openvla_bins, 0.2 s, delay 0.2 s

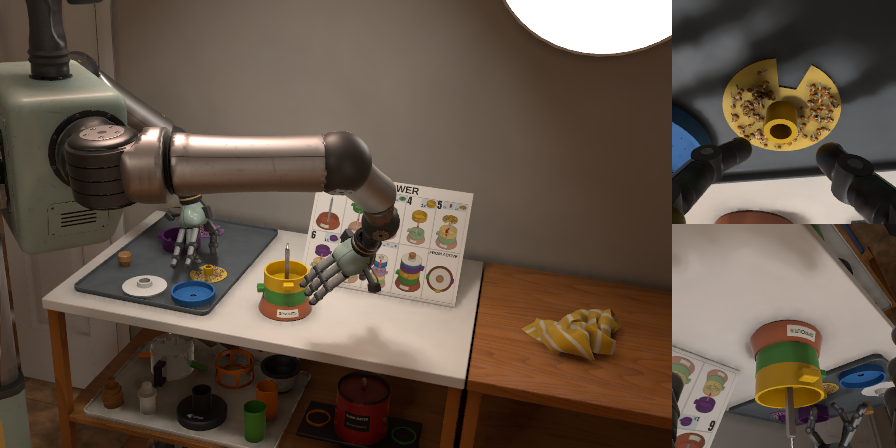R 3 131 1646, -37 58 73, -80 19 -56, 126, tips 0 -75 145, 23 74 147, 0 74 147, -23 74 147. L -347 81 1977, 21 94 25, 48 -32 82, 40, tips 0 30 145, 23 -102 130, 0 -28 147, -23 -100 131. Base. Camera 937, 6 -92 -39

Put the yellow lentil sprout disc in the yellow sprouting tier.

128 128 128 128 128 128 255 128 128 128 128 128 128 128 128 128 128 128 128 129 136 129 128 128 128 83 128 128 128 128 128 128 128 128 128 128 128 128 128 128 128
